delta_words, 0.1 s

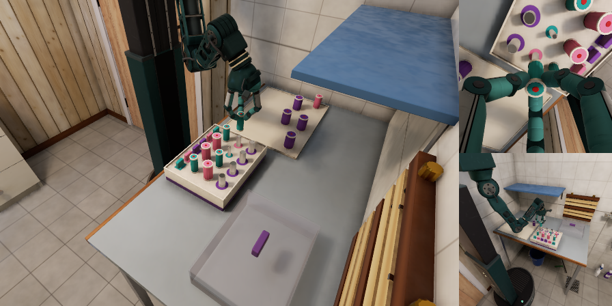R 52 439 643, 0 100 0, -87 0 49, 16, tips 0 -16 151, 14 8 151, -14 8 151. Base. Camera 1468, 3 68 73, 100 -4 0

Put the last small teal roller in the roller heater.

R left 24 down 11 near 30 cw 2 close 15t500521488i473484481m527484481
